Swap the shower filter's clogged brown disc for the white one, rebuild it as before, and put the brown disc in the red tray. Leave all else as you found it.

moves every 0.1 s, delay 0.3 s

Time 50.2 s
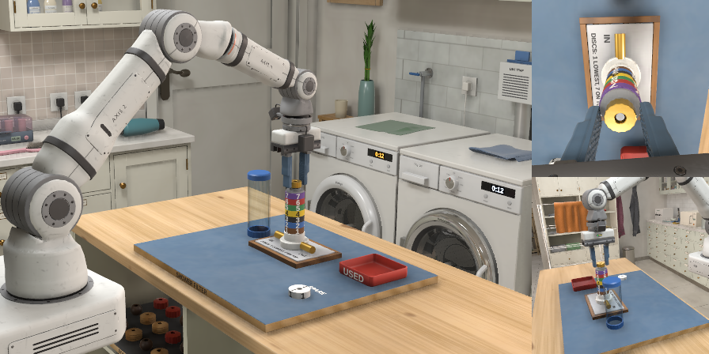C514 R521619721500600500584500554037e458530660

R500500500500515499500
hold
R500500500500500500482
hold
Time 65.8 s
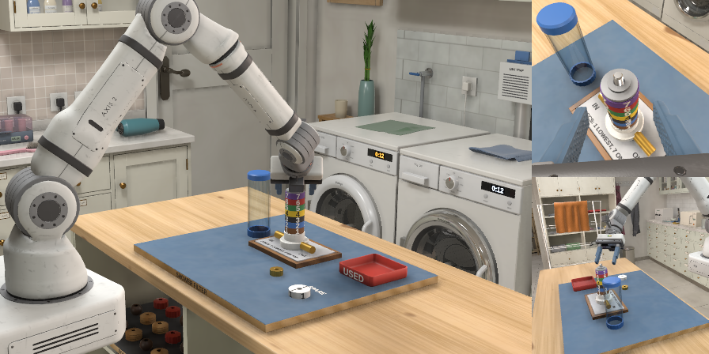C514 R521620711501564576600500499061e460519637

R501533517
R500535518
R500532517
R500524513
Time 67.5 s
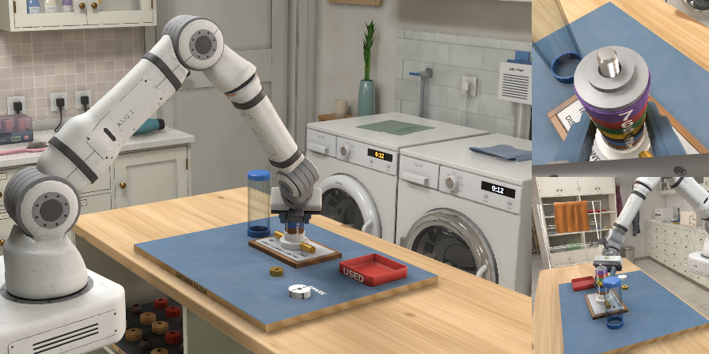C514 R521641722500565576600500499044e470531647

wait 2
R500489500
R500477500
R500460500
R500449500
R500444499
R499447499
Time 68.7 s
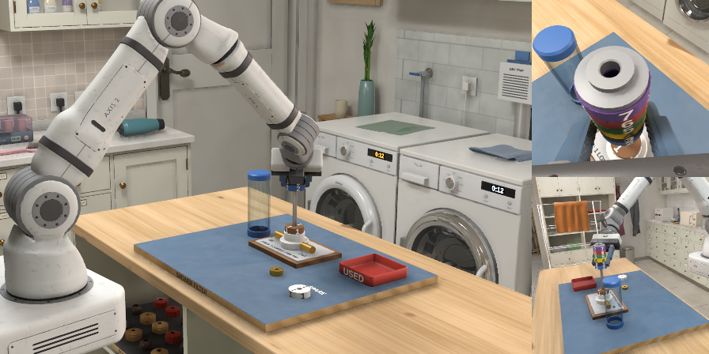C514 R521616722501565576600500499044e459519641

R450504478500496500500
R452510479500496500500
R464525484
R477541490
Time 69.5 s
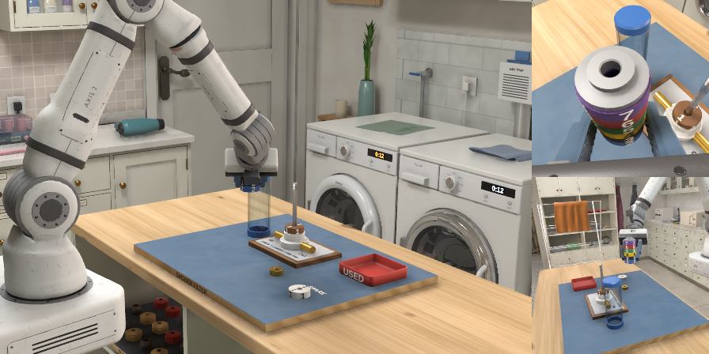C514 R495618710496564577600500506044e446510634

R500551500
R500542500
R500530499
R500520499
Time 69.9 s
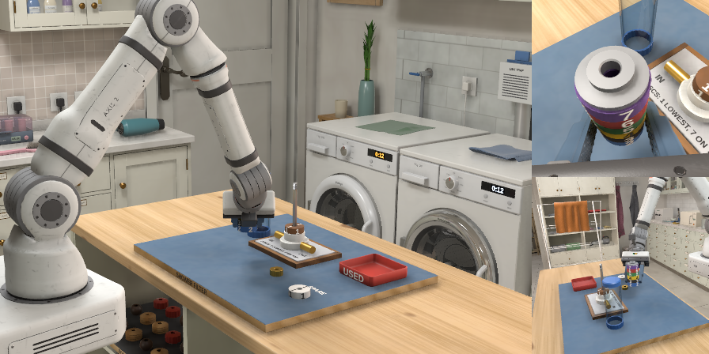C514 R494645709495564577600500507044e464525645

R500509500
hold
hold
hold
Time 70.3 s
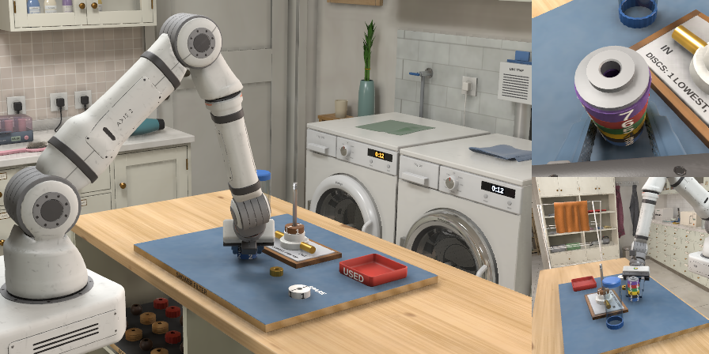C514 R494656709495564577600500507044e470532648

hold
hold
R500500499500500500518
hold
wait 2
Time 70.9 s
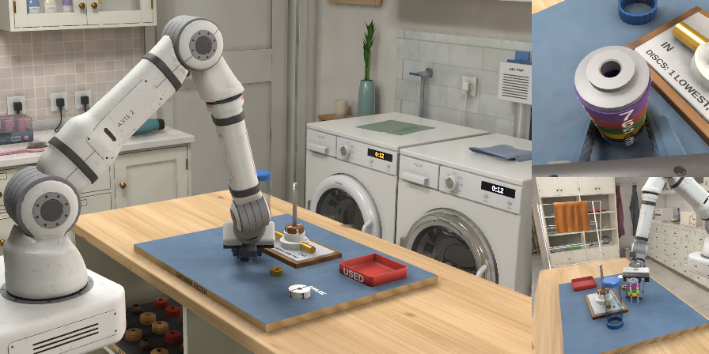C514 R494657709495564577600500506044e470532648

hold
hold
hold
hold
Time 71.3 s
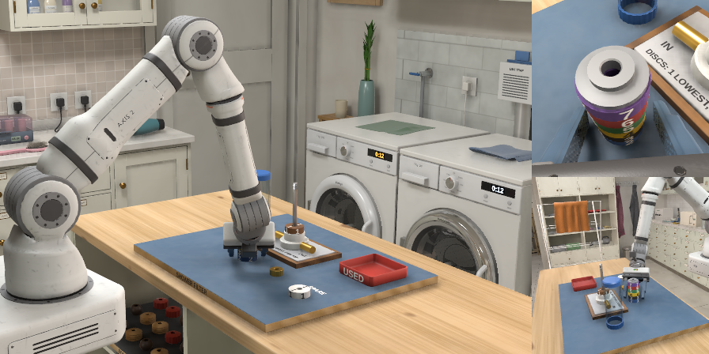C514 R494657709495564577600500506062e470532648

R500495491
R501490481
R505484472
R510481471
R524480482500502500500
R537480495500503500500
R547480505500504500500
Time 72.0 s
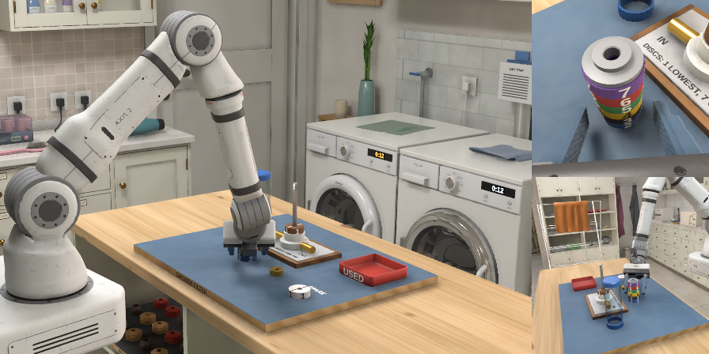C514 R495653703495564577600500506062e469529643

R550480511500504500500
R541485522500503500500
R529492533500502500500
R515500543
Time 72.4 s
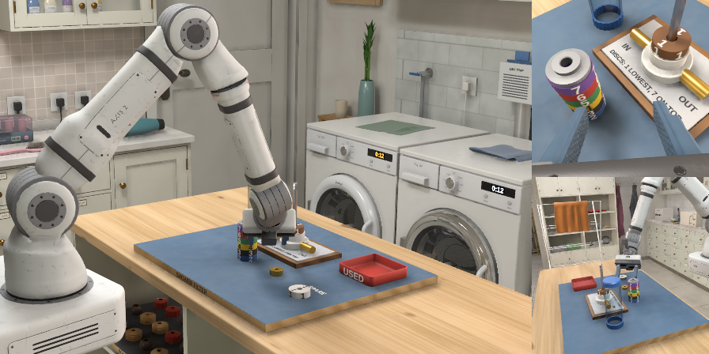C514 R508645699498564577600500503062e469526637

R506504545500501500500
R501508536
R500508523
R500506510
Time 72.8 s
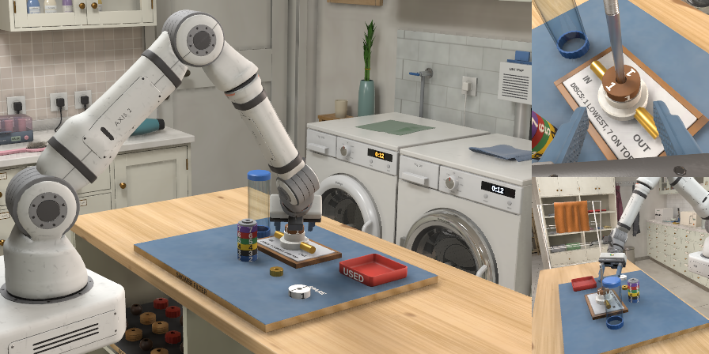C514 R521641714500564577600500500062e471531644

hold
hold
hold
hold
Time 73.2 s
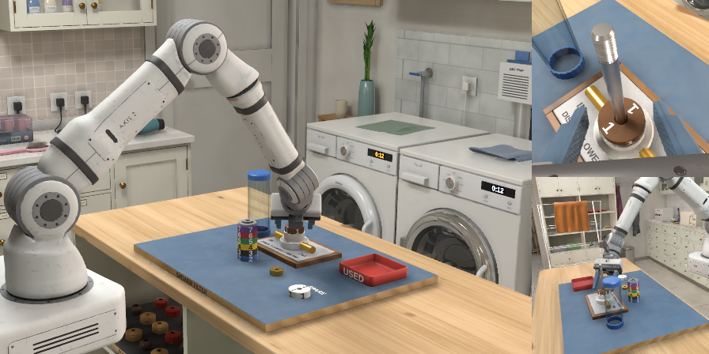C514 R521644722500564577600500499062e471533648

R500499500500500500471
hold
hold
hold
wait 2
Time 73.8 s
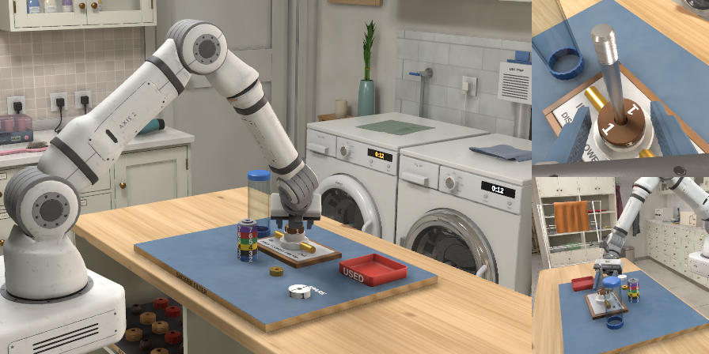C514 R521644722500564577600500499048e471533648

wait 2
R499490500
R499477500
R500459500
R499448499
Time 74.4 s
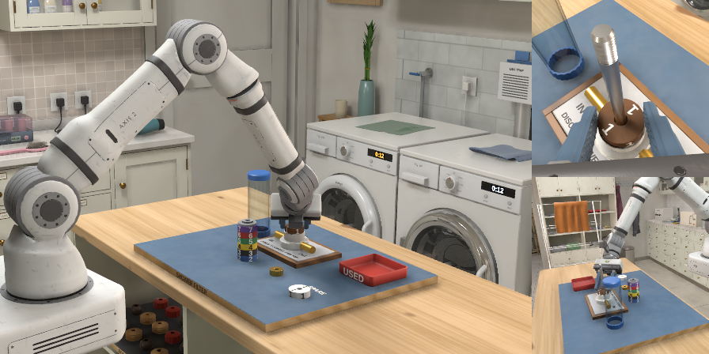C514 R521644722500564577600500499043e471533648

R500440499
R500440498
R501447496
R504459492
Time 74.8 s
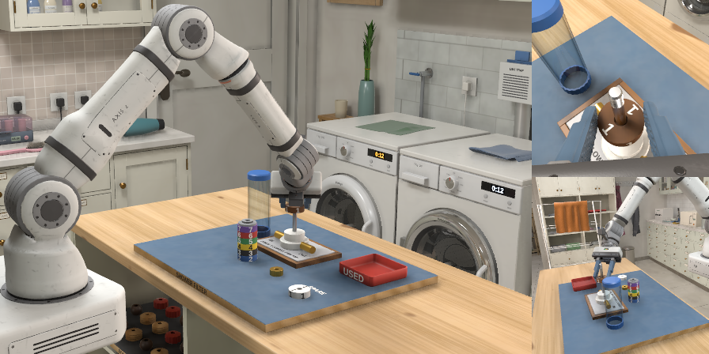C514 R521628722501565576600500499043e465526645

R513476480
R521493468
R528508461500502500500
R531514457500504500500
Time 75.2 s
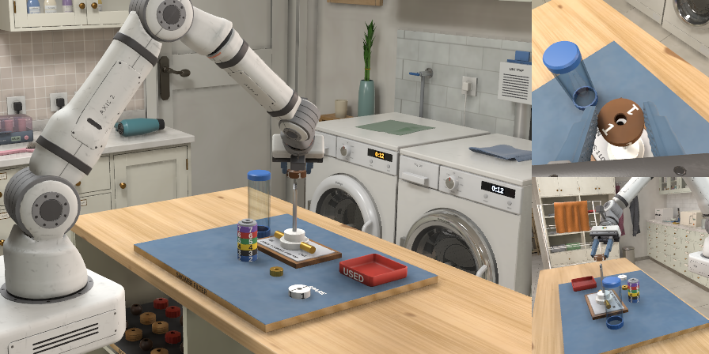C514 R523608719501564577600500499043e457517638

R531520457500506500500
R530524458499507500500
R530530460499509500500
R529532461500511500500
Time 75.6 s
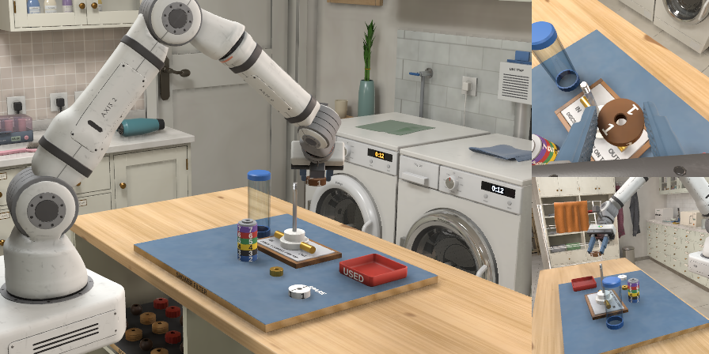C514 R536613702504564577600500495043e463520631

R528534462500511500500
R528534462500511500500
R527533463500510500500
R525530466500510500500
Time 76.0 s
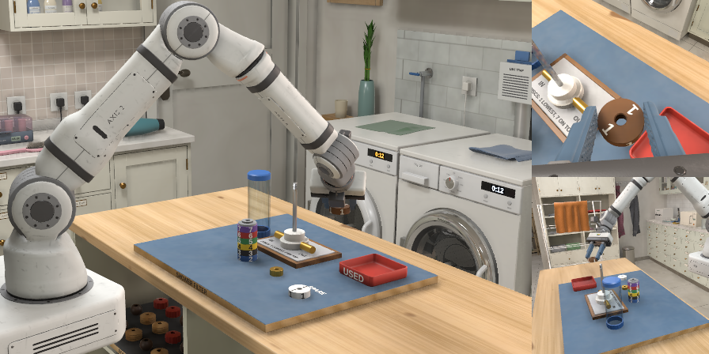C514 R548626686514564575598500481043e472526626

R519524473499508499500
R513516482499506499500
R506508491
R502503496
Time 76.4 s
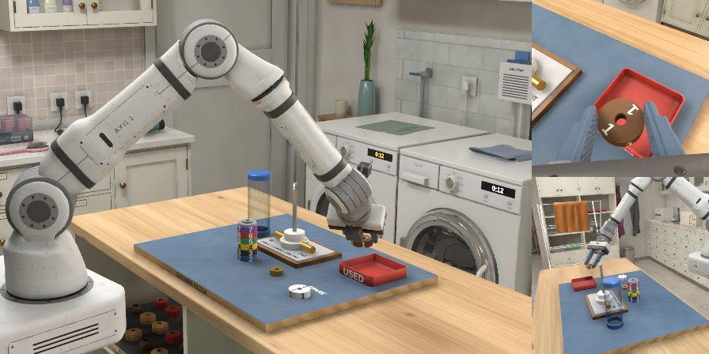C514 R558638673524564573595500468043e480533621

hold
hold
hold
R500499501
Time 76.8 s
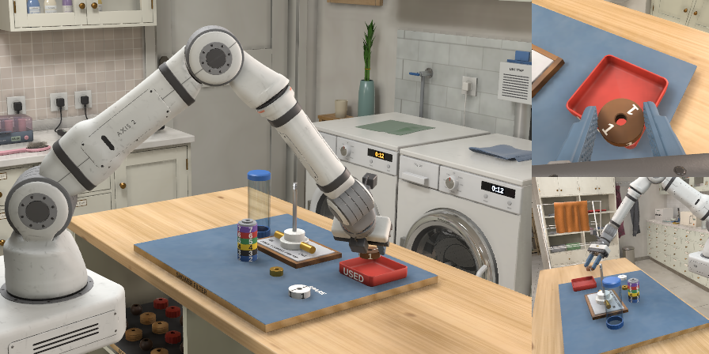C514 R560640670526564572594500466043e482534620

R501501505
R504506512
R507512523
R510517533
R510522533
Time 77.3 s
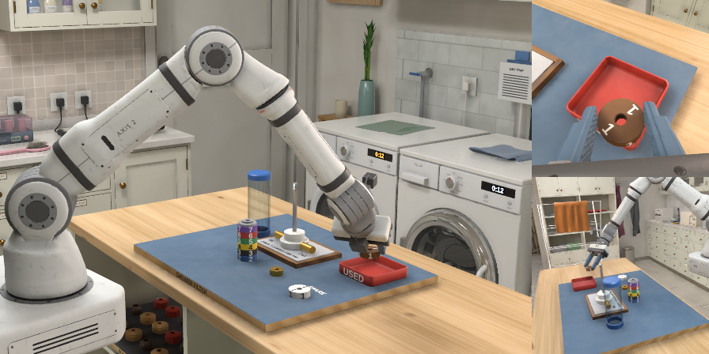C514 R560641672526564572594500466043e482535621

R508526525
R504525514
R502520506
R500512501
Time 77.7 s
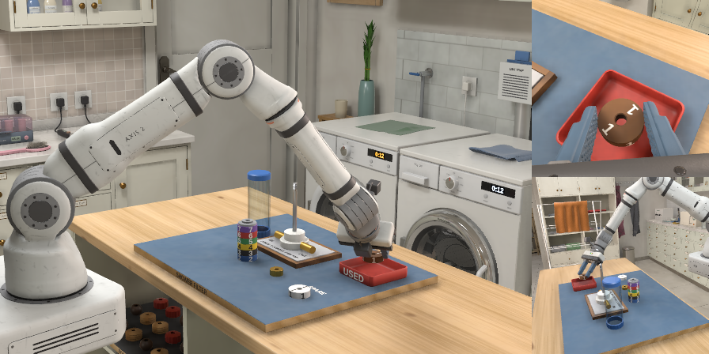C514 R564648684526565572594500466043e486541627

hold
R500501499
hold
hold
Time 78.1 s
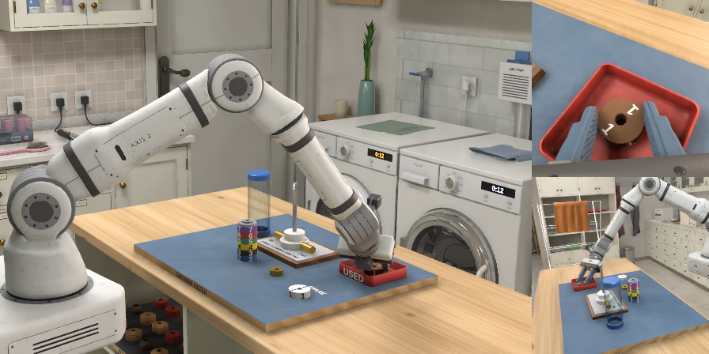C514 R565655686526564572594500466043e489548630

R500500500500500500511
hold
hold
R500500500
hold
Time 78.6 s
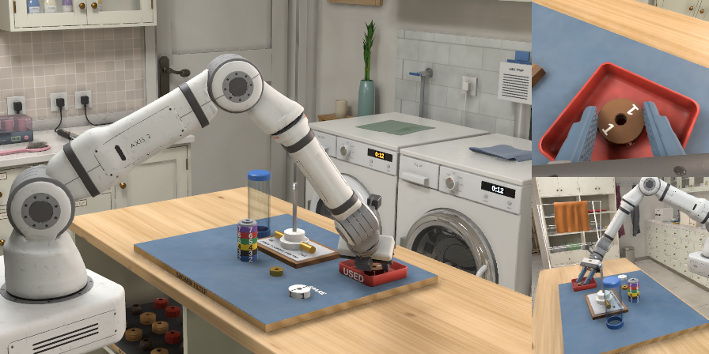C514 R565655686526564572594500466048e490548630

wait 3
R500490499
R499480497
R495472494
R490472490500501500510
R481480483
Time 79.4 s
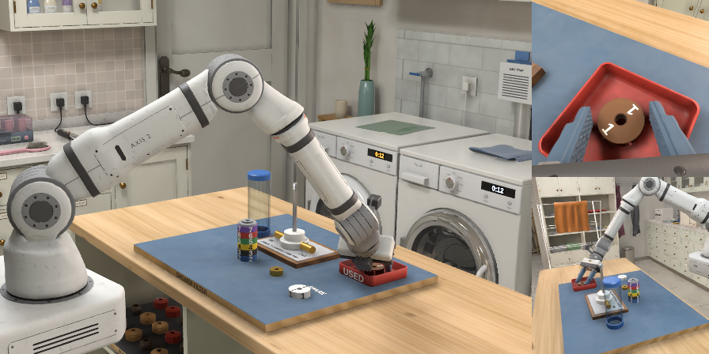C514 R565655686526564572594500466054e489547630

R471490475500501500500
R463497469500502501500
R460499466
R459500466500502500500
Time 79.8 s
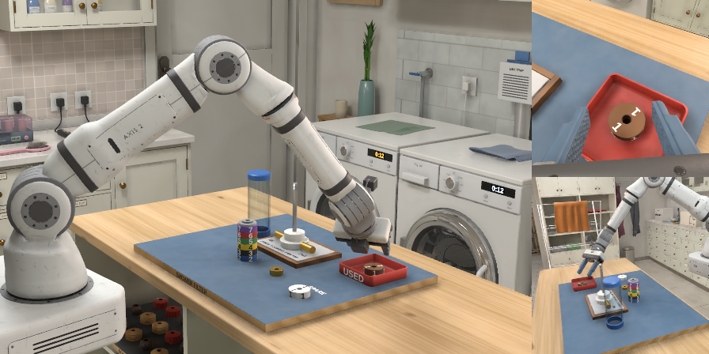C514 R559644681527564572594500465064e482536625

R459501466500502500500
R459501466500502500500
R459500466
R461500467500501500500
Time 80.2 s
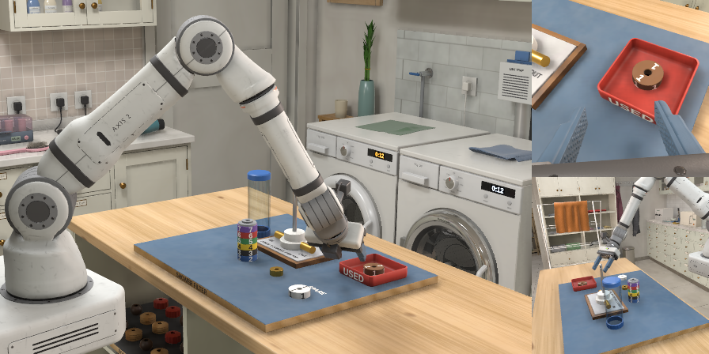C514 R545644668529564571593500462064e477529620

R464501470500502501500
R472501477
R481500484
R490500492500500500500
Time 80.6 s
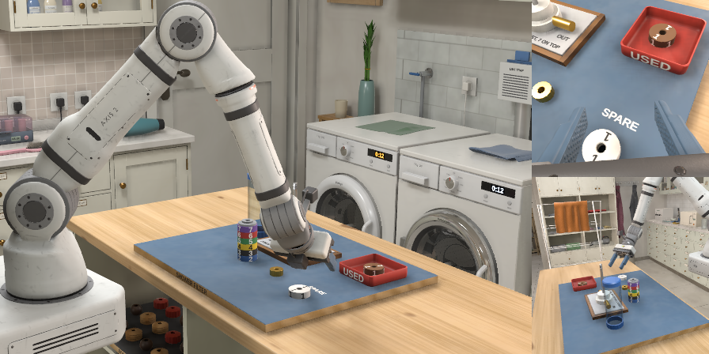C514 R527644653531564570591500460064e469521610

hold
hold
hold
R502507504
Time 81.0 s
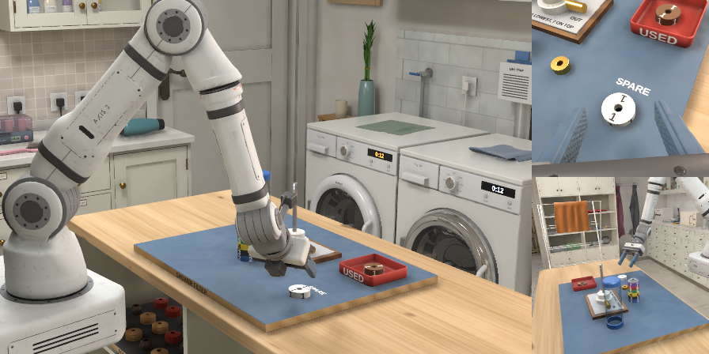C514 R520644647532564570591500459064e468520607

R504516510
R506525516499499500500
R506527518
R505523516500499500500
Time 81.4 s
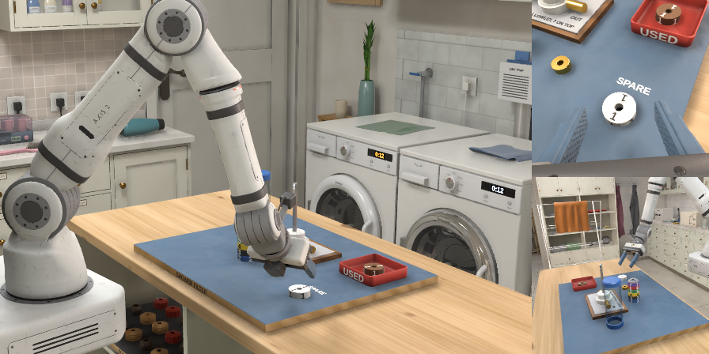C514 R520645647532564570591500459064e468521607

R504517511
R503508505
R500503502
hold
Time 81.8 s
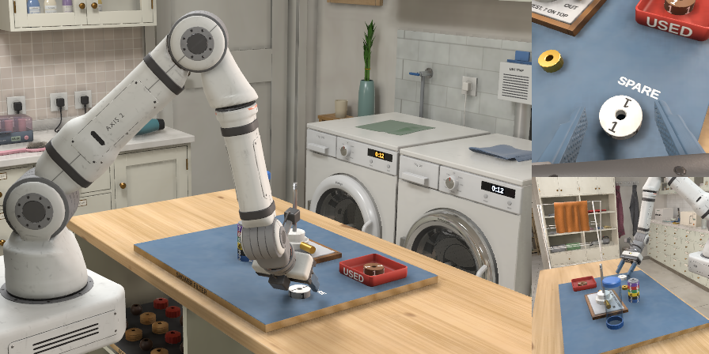C514 R523655654531564570592500460064e477528612

hold
R500499500500500500469
hold
hold
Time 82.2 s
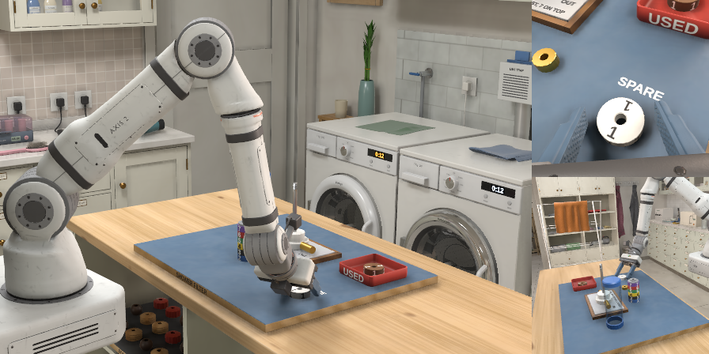C514 R523657655531564570592500460064e479530613

hold
hold
hold
hold
hold
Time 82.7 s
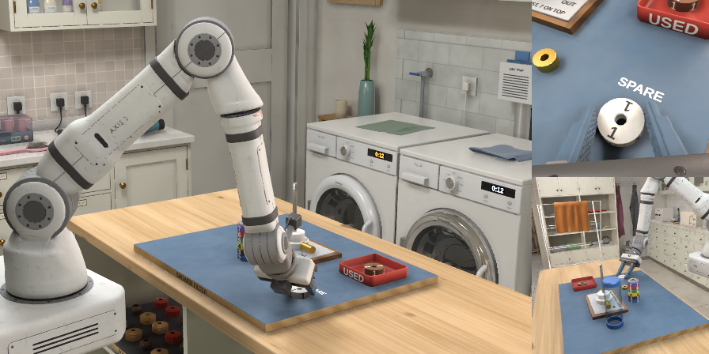C514 R523657656531564570592500460044e479530613

R500491500
R500480500
R500466505500499500500
R500459511500497500500
R500458523500494500500
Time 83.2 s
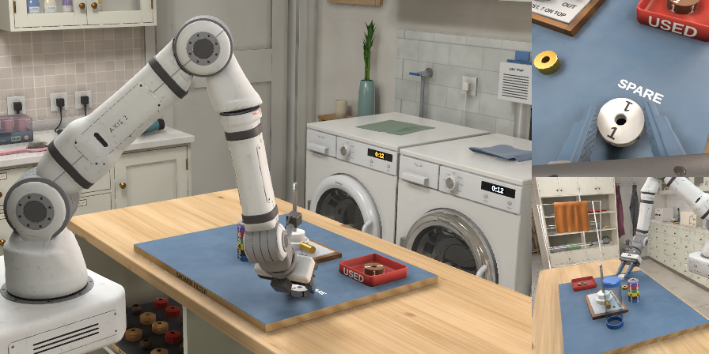C514 R523655656531564570592500460044e478529613

R499461532500492500500
R499465540500491500500
R499468543500490500500
R499470544501489500500
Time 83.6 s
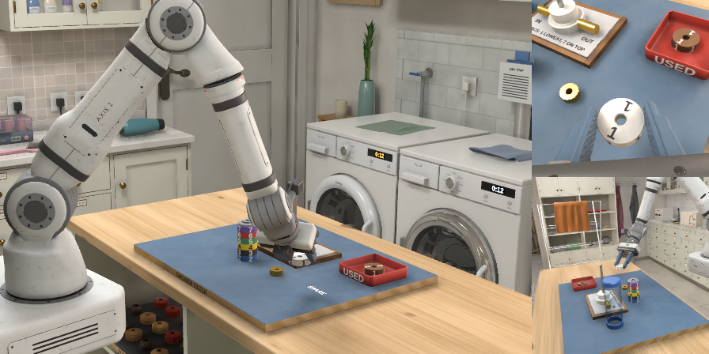C514 R523637664526564572594500466044e464518617

R499470544501489500500
R499470544500490500500
R499470544500490500500
R499471544501490500500
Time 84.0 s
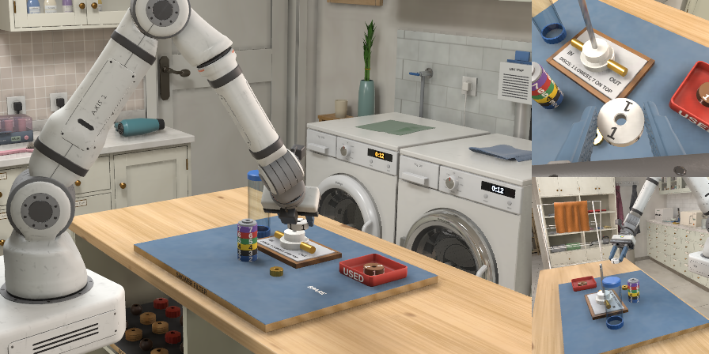C514 R522624682515564575598500481044e457514623

R499474545501490500500
R500480547500492500500
R500486549500495500500
R501494546
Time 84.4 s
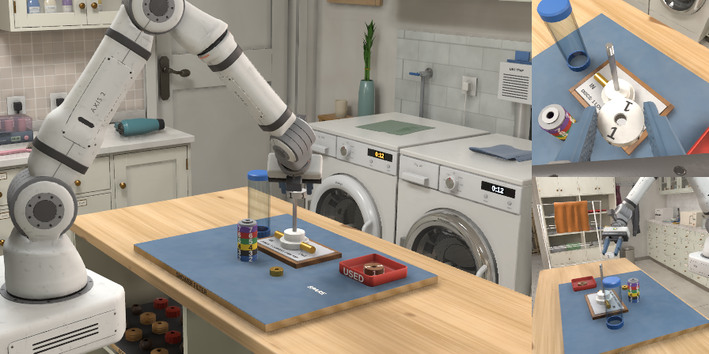C514 R522614697506564576600500493044e455513628

R501500540
R500507526
R500510514
R500508504
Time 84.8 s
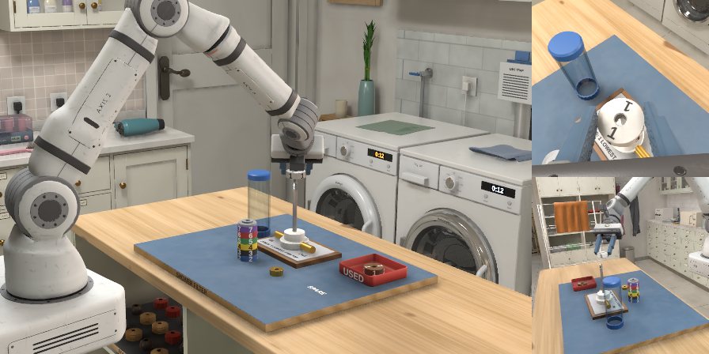C514 R521610718501565576600500499044e456516638

hold
hold
hold
R500506500
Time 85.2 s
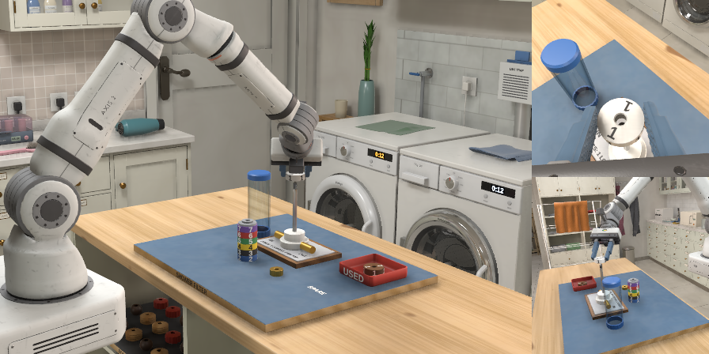C514 R521613722501564577600500499044e457518640

R500512500
R500511500
hold
hold
hold
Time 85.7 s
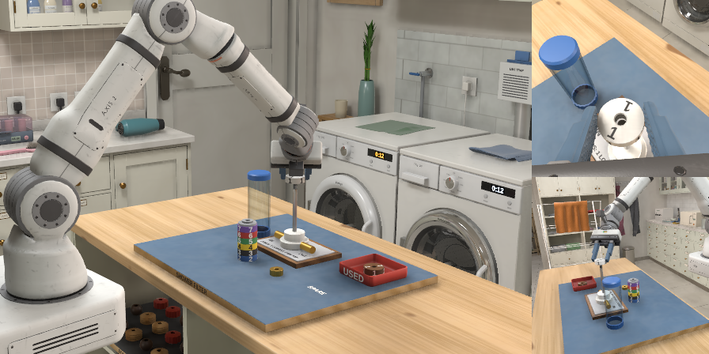C514 R521616722501564577600500499044e459520641

R500510500
R500523500
R500539500
R500549500
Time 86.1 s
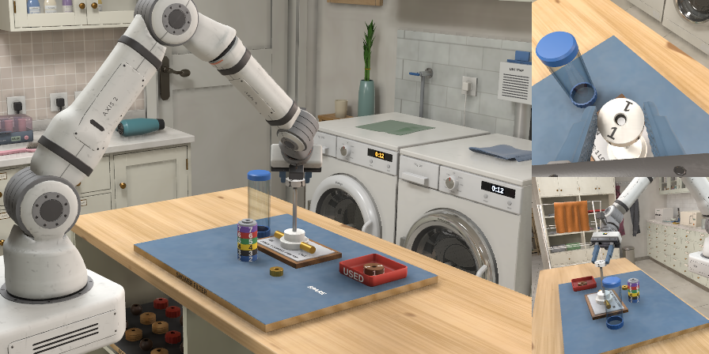C514 R521616722501564577600500499044e459520641

R500549500
R500542500
R500530500
R500520500
